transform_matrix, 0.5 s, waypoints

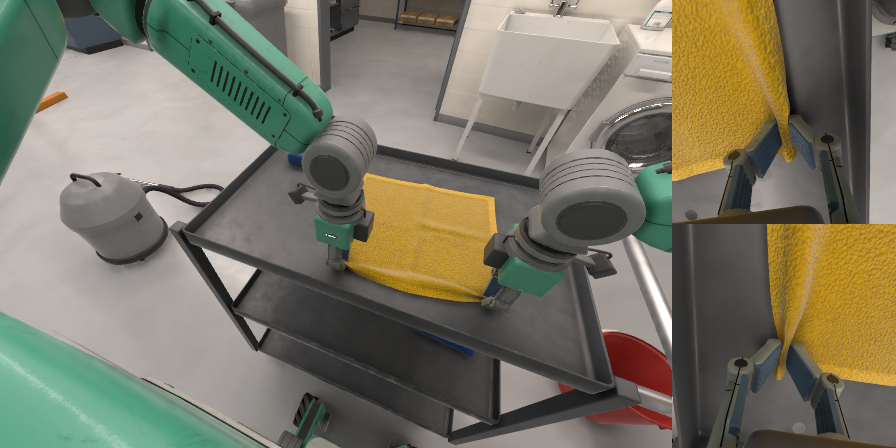R 398 -117 845, 0 1 -100, 100 0 0, 6. L 373 132 844, 1 -1 -100, -100 0 -1, 7. Base. Head 23 47. Camera 114 31 1244, 62 26 -74, 39 -92 0
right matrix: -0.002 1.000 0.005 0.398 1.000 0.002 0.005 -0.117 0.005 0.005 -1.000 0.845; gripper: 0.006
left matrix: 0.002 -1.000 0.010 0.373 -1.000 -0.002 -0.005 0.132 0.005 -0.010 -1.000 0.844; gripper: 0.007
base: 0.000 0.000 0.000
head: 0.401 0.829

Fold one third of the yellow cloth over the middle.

right matrix: -0.002 1.000 -0.004 0.402 1.000 0.002 0.003 -0.118 0.003 -0.004 -1.000 0.854; gripper: 0.005
left matrix: 0.002 -1.000 0.006 0.378 -1.000 -0.002 -0.004 0.134 0.004 -0.006 -1.000 0.854; gripper: 0.005
